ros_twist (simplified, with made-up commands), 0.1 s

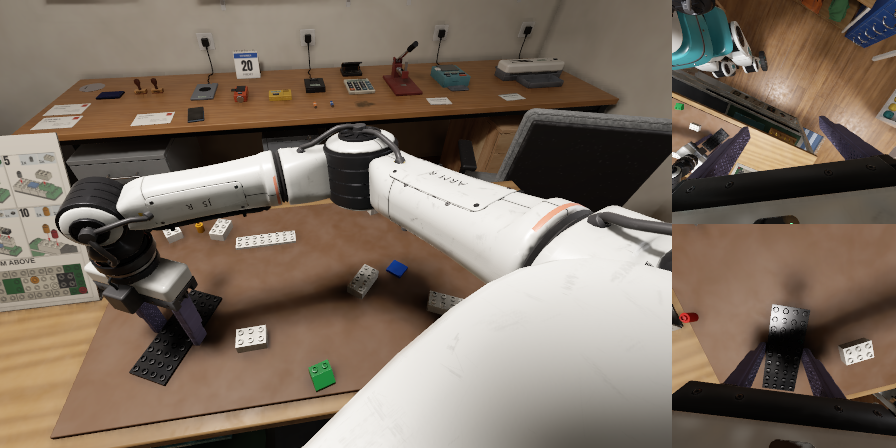R 506 -45 883, 0 0 -100, -86 -51 0, 67. L 332 376 1275, 0 0 -100, 0 100 0, 128. Base. Head -43 43. Camera 131 -56 1372, 54 -50 -68, -68 -73 0

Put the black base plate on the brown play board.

right_twist: {linear: {x: 0.000, y: 0.000, z: 0.000}, angular: {x: 0.00, y: 0.00, z: 0.00}}
right_gripper: {position: 0.061}
left_twist: {linear: {x: 0.000, y: 0.000, z: 0.000}, angular: {x: 0.00, y: 0.00, z: 0.00}}
left_gripper: {position: 0.128}
cmd_vel: {linear: {x: 0.000, y: 0.000}, angular: {z: 0.00}}
head: {pan: 0.00, tilt: 0.00}
